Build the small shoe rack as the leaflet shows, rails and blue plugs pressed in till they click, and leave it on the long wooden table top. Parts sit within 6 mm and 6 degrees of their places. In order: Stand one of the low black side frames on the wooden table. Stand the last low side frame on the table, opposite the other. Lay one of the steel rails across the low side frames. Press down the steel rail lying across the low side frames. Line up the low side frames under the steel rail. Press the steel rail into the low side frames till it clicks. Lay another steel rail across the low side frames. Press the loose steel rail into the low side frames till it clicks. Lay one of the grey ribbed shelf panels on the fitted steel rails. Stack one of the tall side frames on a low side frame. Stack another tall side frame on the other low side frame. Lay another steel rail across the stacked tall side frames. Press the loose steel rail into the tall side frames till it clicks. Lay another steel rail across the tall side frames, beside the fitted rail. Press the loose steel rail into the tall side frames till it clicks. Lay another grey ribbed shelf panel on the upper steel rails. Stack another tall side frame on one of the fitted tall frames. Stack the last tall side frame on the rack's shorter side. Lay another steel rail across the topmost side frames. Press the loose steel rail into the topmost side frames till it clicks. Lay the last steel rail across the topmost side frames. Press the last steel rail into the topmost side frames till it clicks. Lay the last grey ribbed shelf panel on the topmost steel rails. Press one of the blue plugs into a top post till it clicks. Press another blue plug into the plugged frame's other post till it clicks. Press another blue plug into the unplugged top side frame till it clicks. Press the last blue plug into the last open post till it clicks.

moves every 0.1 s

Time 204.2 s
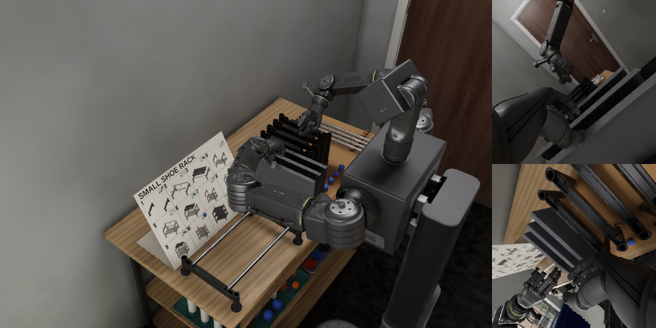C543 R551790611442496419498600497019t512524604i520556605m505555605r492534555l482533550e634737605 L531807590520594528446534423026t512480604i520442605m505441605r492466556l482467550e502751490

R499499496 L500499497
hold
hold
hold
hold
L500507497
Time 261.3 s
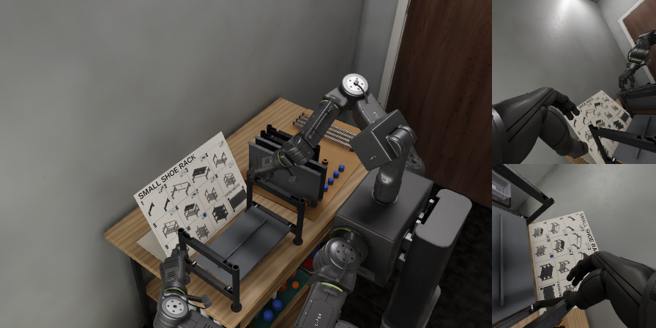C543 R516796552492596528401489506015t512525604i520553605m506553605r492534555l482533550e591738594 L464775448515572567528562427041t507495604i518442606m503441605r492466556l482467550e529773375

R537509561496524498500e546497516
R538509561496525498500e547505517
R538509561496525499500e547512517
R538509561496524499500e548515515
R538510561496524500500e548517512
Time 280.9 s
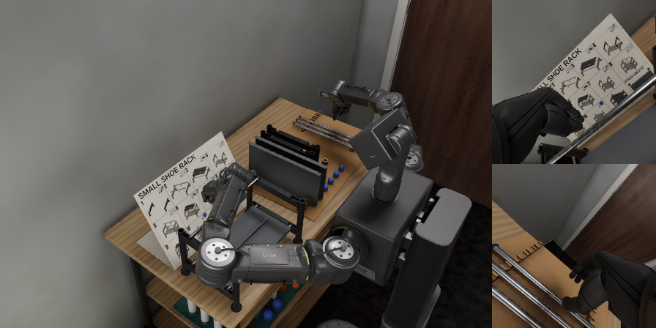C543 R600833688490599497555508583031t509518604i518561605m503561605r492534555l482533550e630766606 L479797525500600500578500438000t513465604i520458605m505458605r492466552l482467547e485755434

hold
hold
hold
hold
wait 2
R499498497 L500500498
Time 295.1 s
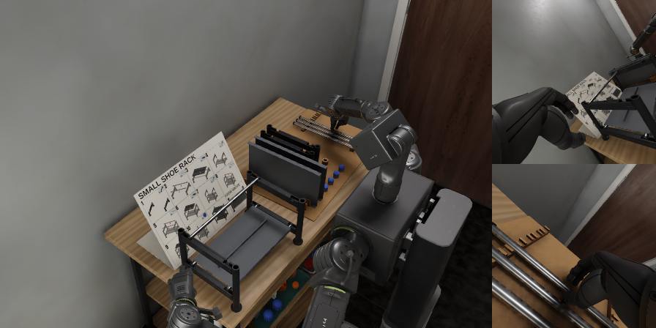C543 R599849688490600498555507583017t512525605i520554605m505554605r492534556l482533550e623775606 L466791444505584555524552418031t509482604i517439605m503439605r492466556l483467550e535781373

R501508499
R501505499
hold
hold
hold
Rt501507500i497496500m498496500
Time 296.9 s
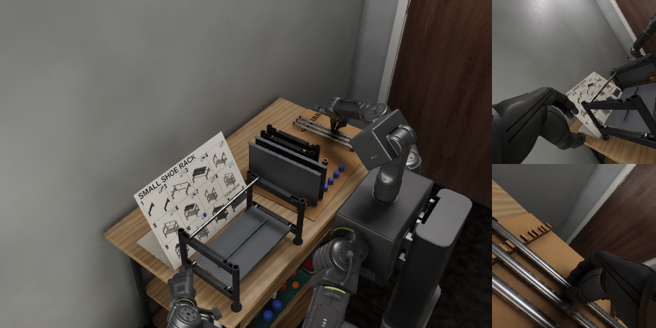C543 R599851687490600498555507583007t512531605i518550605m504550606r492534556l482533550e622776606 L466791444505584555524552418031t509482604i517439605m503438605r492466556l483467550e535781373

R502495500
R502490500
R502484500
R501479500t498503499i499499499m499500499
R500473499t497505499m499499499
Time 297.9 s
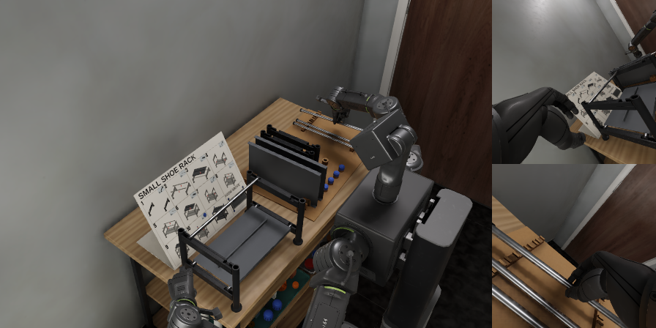C543 R599839688490600498555507583007t510532605i516552606m502552605r492534556l482533550e628770606 L466791444505584555524552418031t509482604i517439605m503438605r492466556l483467550e535781374

hold
R498481493500496501500e514486500
R494465485501491503500e530479497
R489454473501487505500e546477493
R485455462501485505500e549485490
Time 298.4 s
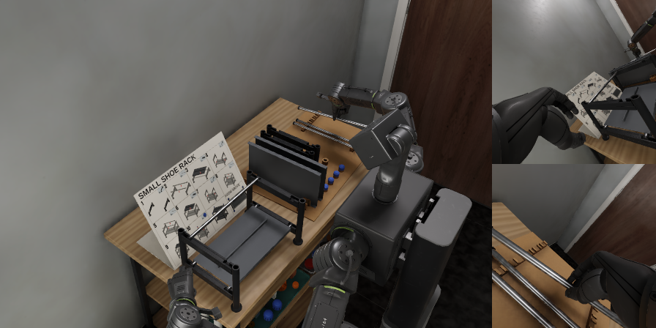C543 R597830684488599498548507587007t510531605i516551606m503551605r492534556l482533550e636764605 L466791444505584555524552418031t509482604i517439605m503439605r492466556l483467550e535781374

R480459452500484506500e548492487
R477464446500483507500e544498486
R475469442499482508500t499504499i502498499m501498500
R474473440499481509500t500505498i503499498m502496500
R474477438498480509500t500507497i504499498m502495499
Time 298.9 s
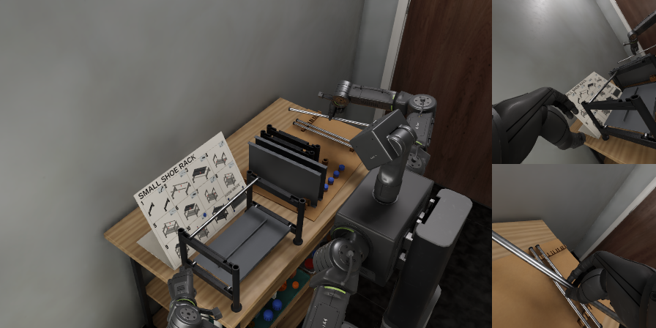C543 R587815662479598496525510596008t510531605i518551606m504552606r492534556l482533550e654763600 L466791444505584555524552418031t509482604i517439605m503438605r492466556l483467550e534781374

R473479438497480509500t501510496i502498498m501492498
R473481437496481509500t501512496i500497499m500491496
R472483437496482508500t502514496i497495500m499489495
R472484437495482507500
R472485436495482506500
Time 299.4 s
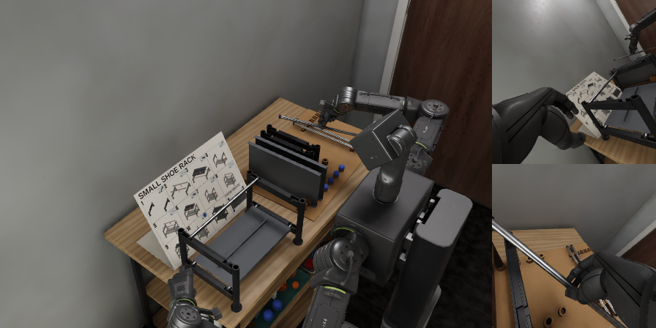C543 R575807636470594486497514599007t511532605i519552606m504551606r492534556l482533550e662766596 L466791444505584555524552418031t509482604i517439605m503439605r492466556l483467550e534781374

R472487436495483503500t499502499i499497499m500499498
R471488436495485501500t499504499i499495498m500499498
R470488436496487497500t499506498i499493497m500498497
R470488436496489494500t501509497i499493497m500496498e467477514
R470488435498489492500t502512496i499493498m500495498e458473516
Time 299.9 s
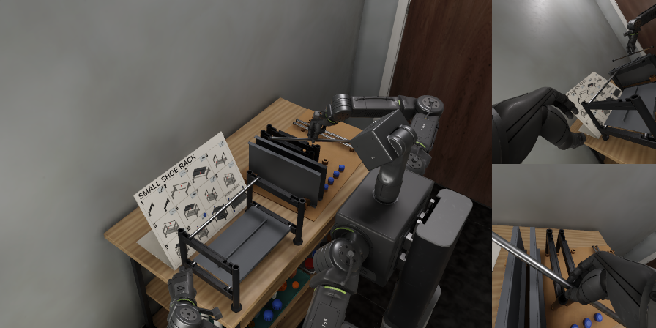C543 R562802609475593475476519595008t509530605i517550605m503551604r492534556l482533550e655762599 L466791444505584555524552418031t509482604i517439605m503438605r492466556l483467550e534781374

R470489435499490491500t503515495m500494499e449464514
R470489434500490491500e444456510
R470489434500490492500e439445502
R471489435500489493500e437438492
R471490435500489494500e436440485
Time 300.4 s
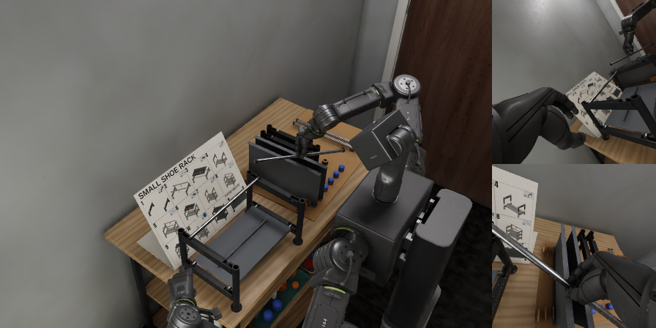C543 R549798582490596472465523591007t510531605i517551605m503551606r492534556l482533550e632743602 L466791444505584554524552418031t509482604i517439605m503438605r492466556l483467550e535781374

R471490435500488495500e437444477
R471491435499487496500e439452472
R471492435498487497500e441463470
R471493435498487498500e443474471
R471493435497486499500e445483471
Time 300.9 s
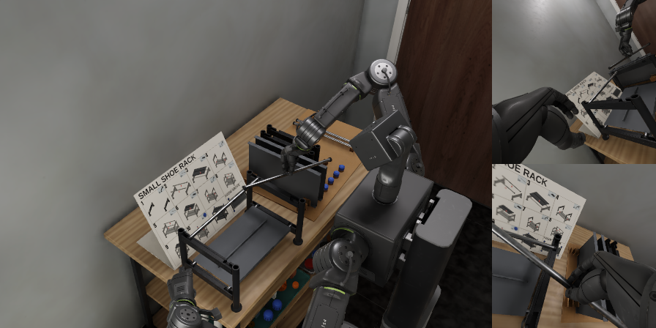C543 R537794555501596471451525583007t510531605i517551605m503551606r492534556l482533550e606723591 L466791444505584555524552418031t509482604i517439605m503439605r492466556l483467550e535781374

R471494435497486499500e446488470
R471496435497486499500e448492468
R471498434497486499500e448496465
R471501434498486499500e448500461
R471504435499487499500e450503459
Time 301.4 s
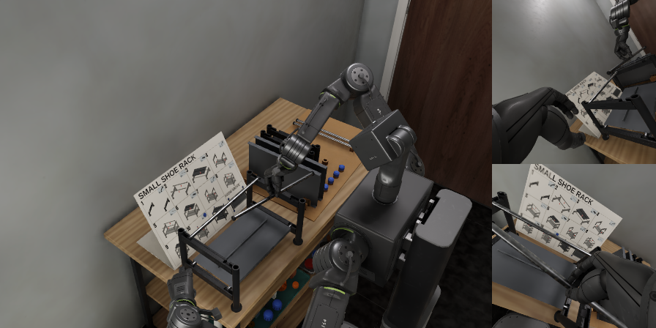C543 R524793528509595470436529571007t510531605i517551605m503551606r492534556l482533550e584719577 L466791444505584555524552418031t509482604i517439605m503439605r492466556l483467550e535781373

R474509441500488499500e454507459
R479513450500490499500e460510462
R485518463501492499500
R491519476501494499500
R496515487
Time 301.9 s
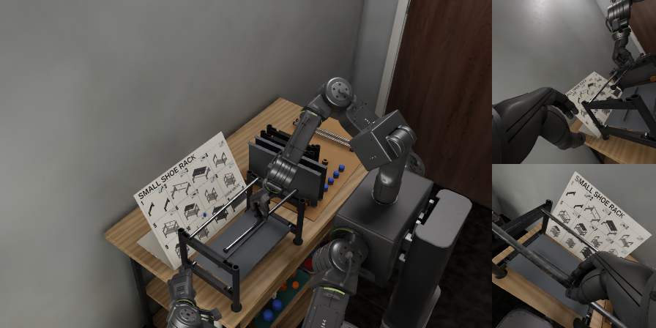C543 R515798508516595474427529562007t510531605i517551605m503551606r492534556l482533550e568723563 L466791444505584555524552418031t509482604i517439605m503438605r492466556l483467550e535781373

hold
hold
hold
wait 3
R502500501
hold
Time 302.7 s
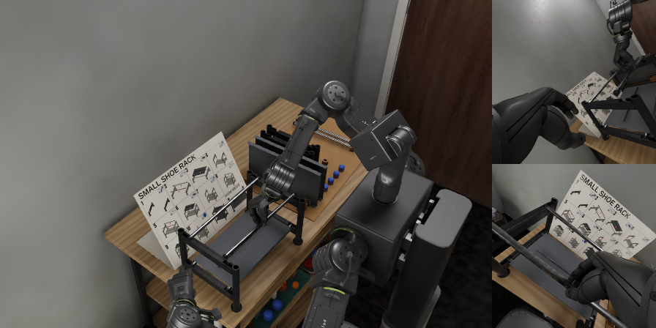C543 R515801507516595474426529561007t510531605i517551605m503551606r492534556l482533550e567724562 L466791444505584555524552418031t509482604i517439605m503438605r492466556l483467550e535781373

hold
hold
R502503501501499499500
R502507501502498498500
R502510501
R501510500502499499500
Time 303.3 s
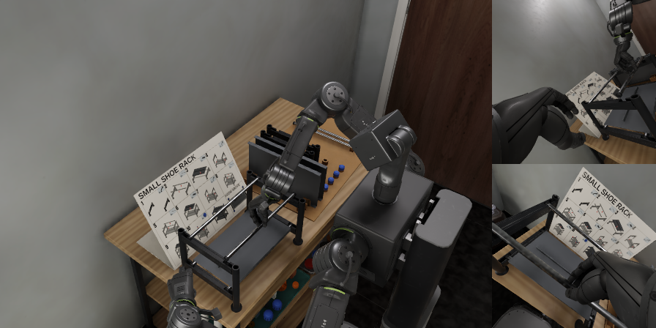C543 R515803507518595476426530560007t510531605i517551605m503551606r492534556l482533550e566725562 L466791444505584555524552418031t509482604i517439605m503438605r492466556l483467550e535781373

R501508500
R501507500
R502506500
R502506500e496508502
R502505501
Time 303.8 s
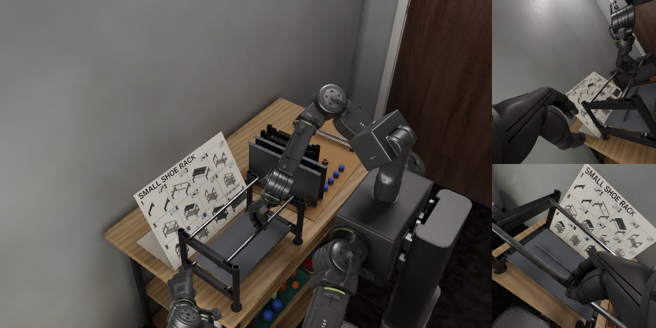C543 R515806507519595477426529561007t510531605i517551605m503551606r492534556l482533550e564726561 L466791444505584555524552418031t509482604i517439605m503438605r492466556l483467550e535781373

R501504501
R501502501
hold
R502500500
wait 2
Rt498486500i499509500m500511500
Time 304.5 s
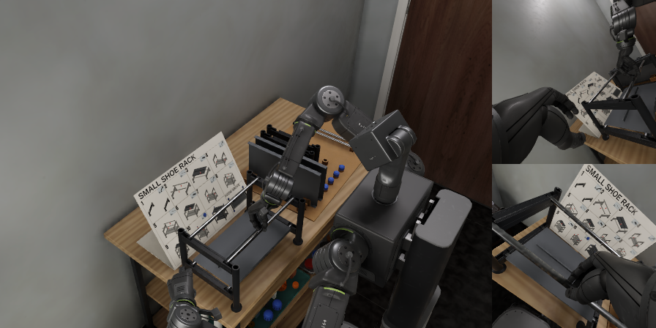C543 R515807507519595477426529561007t510531605i517551605m503551606r492534556l482533550e564728562 L466791444505584555524552418031t509482604i517439605m503438605r492466556l483467550e535781373

Rt498480498i499509499m500510498
Ri498509499
Rt499487498i500508500m500506500
Rt500499500i501503500m500502501
Rt500504501i502501501m501500501
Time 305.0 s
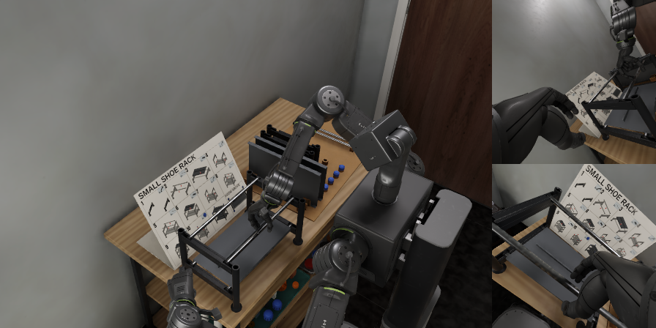C543 R515807507519595477426529561038t508512603i516562605m503563605r492534556l482533550e564728562 L466791444505584555524552418031t509482604i517439605m503438605r492466556l483467550e535781373

Rt500506501
hold
Ri501499500
hold
Rt500501500
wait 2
R501483500t504504501i502495500m502496500
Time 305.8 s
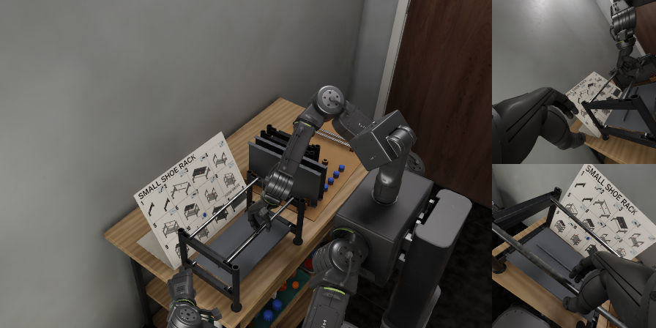C543 R515807507519595477426529561031t508518604i518561605m504561605r492534556l482533550e564728562 L466791444505584555524552418031t509482604i517439605m503438605r492466556l483467550e535781373

R502469501
R504469504501500501500t504504500i502495500m501496500
R508483508503499502500t502505500i501495500m500496500
R509496511505499502500t501505500i500495500m500496500
R510502512505499502500i500494500m500496500
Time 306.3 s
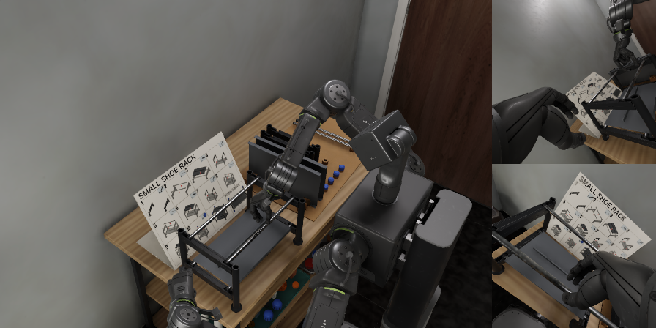C543 R516799510517596479425526561017t513524605i520553606m505555605r492534556l482533550e568724563 L466791444505584555524552418031t509482604i517439605m503438605r492466556l483467550e535781373

R510504512505499502500t500504500i500494500m500495500
R510506512505499502500t500505500i500494500m500495500
R510508512506499503500t500505500i500494500m500495500
R510510512506499503500t500505500i500494500m500495500e502495498
R508510509t500505500i500495500m500495500e500497497
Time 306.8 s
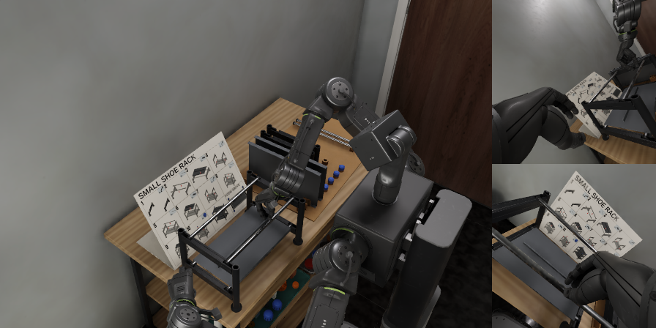C543 R520802515514598487423519562003t513531605i520545606m505548605r492534556l482533550e569722564 L466791444505584555524552418031t509482604i517439605m503438605r492466556l483467550e535781373

R504510505t500505500m500495500
R502511501t500505500m500495500
R501512500t501511496i498494498m500495498r500500499l500500499
R502511500t503526487i496487494m499489493r500500497l500500498
R503512500t504533481i493481491m499487492
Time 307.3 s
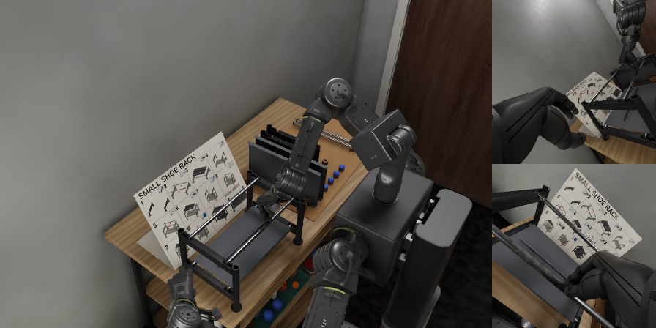C543 R520805516513599489423517562000t513534605i519540605m505542604r492534555l482533550e569722564 L466791444505584555524552418031t509482604i517439605m503438605r492466556l483467550e535780373

R502513500t504528486i496485493m499489494l501500498
R502515501t503522490i498489495m500491496r500500498l501500498
Rt503517493i498495497m500495498r500500498
R503515501t502511496i500497499m500498500r500501498l500501499
Rt502509497i500498499m501499500r500501500
hold
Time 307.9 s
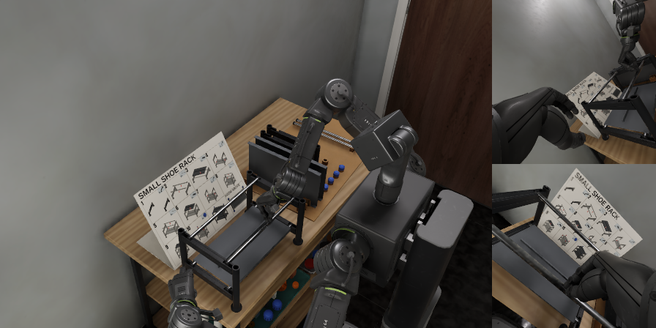C543 R520805516513599489423517562000t511534605i519537604m505541603r492535551l482534547e568723564 L467791443504584555524552418031t509482604i517439605m503438605r492466556l483467550e535781374

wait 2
R503506501t502508497i500499500m500501501r500499501l500500501
R504499502t502500499i502507502m500507502r500500502
R509497507499500501500t501492500i501515502m500513503r500499503l500499502
R515497513498500502500t501489500i502518502m500514502l500499502
R520498517497500502500t500488500i500516500l500499502
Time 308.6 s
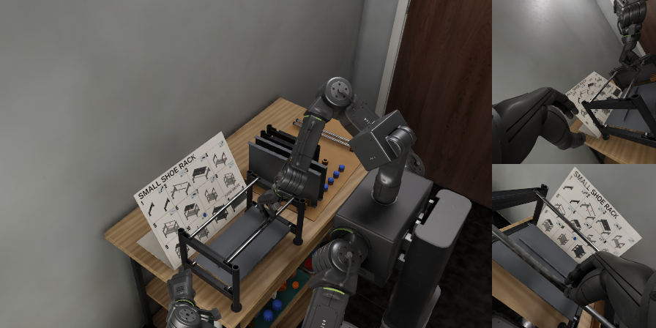C543 R522805518512598488423517562009t513528604i521548606m505552605r492534555l482533549e571722566 L466791444505584555525552418031t509482604i517439605m503438605r492466556l483467550e534781374

R521498518496500503500t500494500i499509499e520496521
R520499518496500502500i499503499e521497521
R518500518496500502500e521498520
R513504513e512501514
R508507507499500501500e503503507
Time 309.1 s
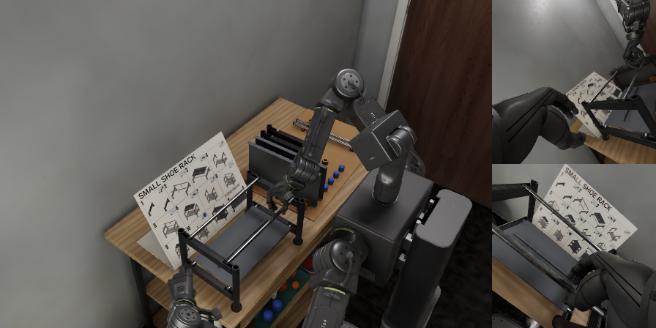C543 R529805525509598482422518561022t513522604i520556605m505556605r492534555l482533550e579721575 L466791444505584555524552418031t509482604i517439605m503438605r492466556l483467550e535781374

R504508502
R502507500
hold
hold
hold
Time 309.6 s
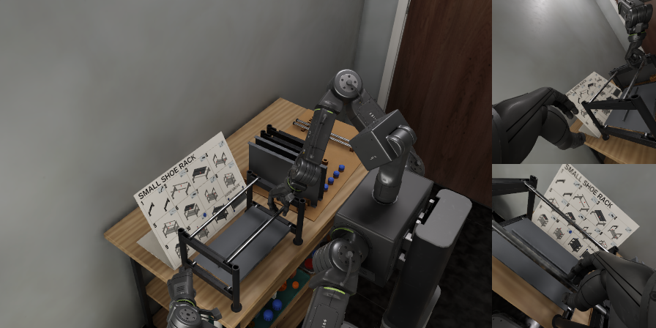C543 R530808525509598482422518560022t513522604i520556605m505556605r492534555l482533550e578723576 L466791444505584555524552418031t509482604i517439605m503438605r492466556l483467550e535781373

hold
R501500500t501511500i498494500m498494500
hold
hold
Ri499496500m500497499
Rt500505499i498494500m501496499
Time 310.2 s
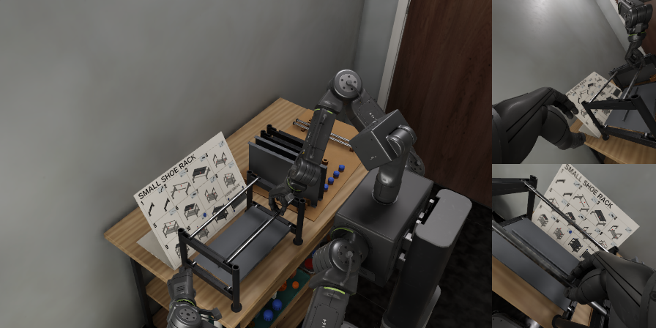C543 R530808525509598483422518560009t513530605i518552605m503552606r492534555l482533550e578723575 L466791444505584555524552418031t509482604i517439605m503438605r492466556l483467550e535781373

Rt500508498i498492499m501494498
Rt499510498i499491499m501493498
Rt499512496i500491497m500492497
Rt499514496
Rt500516494i502497498m499492496
hold
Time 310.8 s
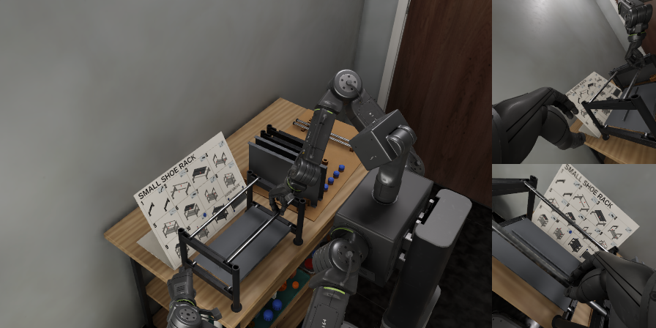C543 R530808525509598482422518560007t513531605i517551606m503550606r492534555l482533550e578723575 L466791444505584555524552418031t509482604i517439605m503438605r492466556l483467550e535781373

hold
hold
Rt498503499i498497499m502499499
R501499501t498504498i497495498m503498499
R501498501t498506497i496493497m503497498
Rt498508497i498492497m503495498
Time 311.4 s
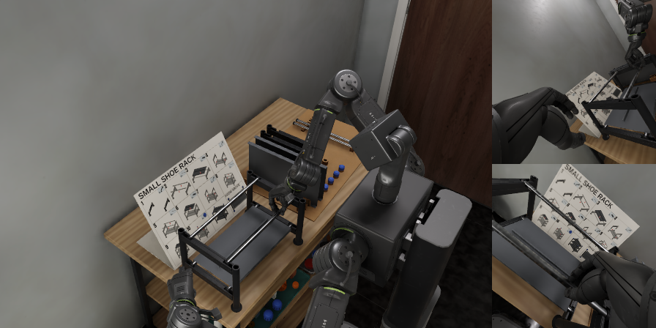C543 R530808525509598482422518560008t511530605i516551605m505551605r492534555l482533550e578723576 L466791444505584555524552418031t509482604i517439605m503438605r492466556l483467550e535781373

R502497500t499511496i500491497m501494498
R502497500t500513496i502491497m499494498
R502497500
hold
hold
